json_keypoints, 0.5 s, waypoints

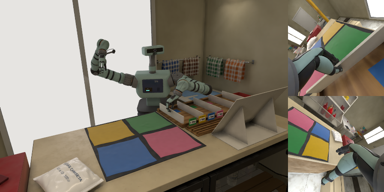R 441 -333 348, 0 0 -100, 100 0 0, 81, tips 13 -10 103, 18 89 104, 3 90 105. L 511 138 61, -1 -1 -100, -56 83 -1, 4, tips 12 -30 105, 18 -46 106, 4 -47 105. Base. Camera 1800 81 589, -95 -9 -31, -8 100 -5
{"right": {"points": [441.0, -333.2, 467.7, 390.8, -332.9, 347.7, 491.4, -332.9, 347.8], "thumb": [12.6, -10.4, 103.3], "index": [17.8, 89.0, 104.3], "middle": [3.4, 89.6, 105.3]}, "left": {"points": [512.1, 139.8, 181.1, 504.6, 148.5, 61.0, 518.2, 128.3, 61.2], "thumb": [12.3, -29.6, 104.9], "index": [18.5, -45.7, 106.1], "middle": [3.6, -47.4, 105.5]}, "base": [0.0, 0.0, 0.000]}

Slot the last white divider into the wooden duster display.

{"right": {"points": [441.2, -333.1, 467.7, 390.9, -332.8, 347.7, 491.5, -332.8, 347.7]}, "left": {"points": [511.6, 139.6, 178.7, 505.4, 146.6, 58.7, 516.6, 130.0, 58.8], "thumb": [13.4, -36.6, 102.9], "index": [17.8, -40.4, 104.2], "middle": [3.7, -45.1, 105.2]}, "base": [0.1, -0.2, 0.000]}
